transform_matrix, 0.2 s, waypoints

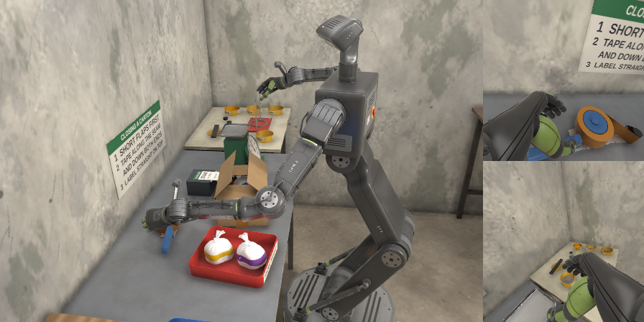R 500 -310 357, 68 31 -67, 51 -85 13, 80, tips 15 -1 124, 21 94 125, 4 94 125, -13 94 121, -27 93 108. L 568 469 111, 29 -62 -73, -91 -42 -1, 56, tips 15 -11 124, 21 -82 125, 4 -82 125, -12 -83 122, -27 -85 109. Base. Camera -281 1436 959, 41 -79 -45, -90 -44 -5
right matrix: 0.529 0.513 0.676 0.500 0.432 -0.848 0.307 -0.310 0.731 0.130 -0.670 0.357; gripper: 0.080; thumb: 0.015 -0.001 0.124; index: 0.021 0.094 0.125; middle: 0.004 0.094 0.125; ring: -0.013 0.094 0.121; little: -0.027 0.093 0.108
left matrix: 0.300 -0.908 0.293 0.568 -0.667 -0.419 -0.616 0.469 0.682 -0.011 -0.731 0.111; gripper: 0.056; thumb: 0.015 -0.011 0.124; index: 0.021 -0.082 0.125; middle: 0.004 -0.082 0.125; ring: -0.012 -0.083 0.122; little: -0.027 -0.085 0.109
base: 0.000 0.000 0.000

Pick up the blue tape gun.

right matrix: 0.528 0.513 0.676 0.500 0.432 -0.848 0.307 -0.310 0.731 0.130 -0.670 0.357; gripper: 0.079; thumb: 0.015 -0.001 0.125; little: -0.028 0.095 0.107
left matrix: 0.300 -0.910 0.285 0.568 -0.667 -0.414 -0.620 0.469 0.682 -0.004 -0.731 0.112; little: -0.027 -0.086 0.109
